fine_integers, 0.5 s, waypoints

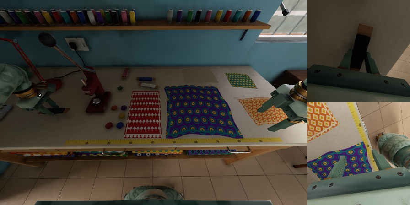R 383 -428 285, 1 0 -100, -98 18 -1, 72. L 484 506 199, 1 1 -100, -100 -6 -1, 34. Base. Head 0 50. Camera 182 0 619, 64 0 -77, 0 -100 0
38296,-42769,28458,-20127,24057,-55,7205,48405,50614,19898,-22745,21475,-100,3433,0,0,0,-10,8725

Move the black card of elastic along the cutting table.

38269,-42772,28467,-20126,24054,-59,7205,38189,37416,21832,-22210,22182,-110,2950,4,10,0,-5,8723
